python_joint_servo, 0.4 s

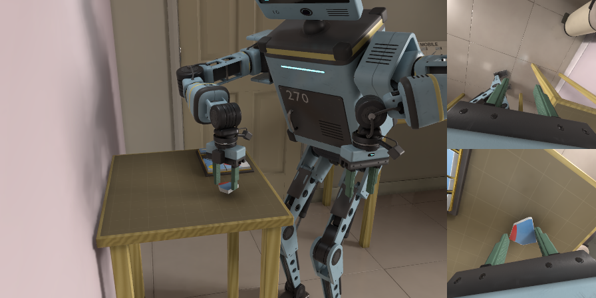R joints 108 13 -95 88 -99 83 -115, 493 -8 41, 0 0 -100, -19 98 0, 53. L joints -22 105 35 137 85 -72 -56, 340 338 94, 0 0 -100, 91 -41 0, 52. Torso joints 399. Base. Camera 1185 766 542, -62 -70 -35, -75 66 -1
right.servo_j([1.881, 0.223, -1.656, 1.538, -1.734, 1.443, -2.004])
right.gripper.move(0.053)
left.servo_j([-0.393, 1.831, 0.611, 2.391, 1.481, -1.261, -0.983])
left.gripper.move(0.052)
torso.move(0.399)
base.move(0.000, 0.000, 0.000)

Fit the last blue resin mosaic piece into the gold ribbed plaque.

right.servo_j([1.871, 0.474, -1.627, 1.858, -1.761, 1.480, -1.287])
right.gripper.move(0.048)
